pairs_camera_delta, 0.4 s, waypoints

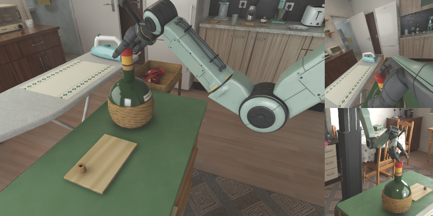R -147 -218 717, -71 43 56, 27 -57 78, 55, tips 19 6 149, 24 107 150, 8 53 89, -14 49 80. Camera 588, 1 -83 -56

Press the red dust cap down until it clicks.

position x=-3 y=-4 z=+2 rotation rx=-2.4 ry=+0.3 rz=-0.6 grip=-9 thumb thumb_x=+0 thumb_y=+6 thumb_z=+0 index index_x=-5 index_y=-7 index_z=+0 middle middle_x=+0 middle_y=-1 middle_z=-1 ring ring_x=+0 ring_y=+0 ring_z=+0
